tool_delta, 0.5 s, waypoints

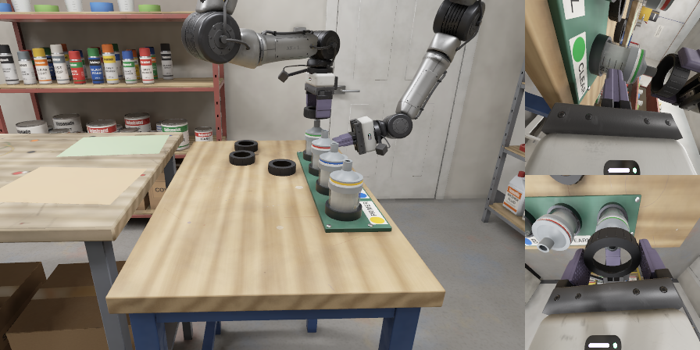R 156 197 979, 0 100 0, -19 0 98, 75. L 221 291 981, -97 26 -3, -26 -97 0, 0. Base. Camera 1210, 0 37 93, 100 0 0

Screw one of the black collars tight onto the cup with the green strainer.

R498500541500500500494 L500500507500500500501 B500500500
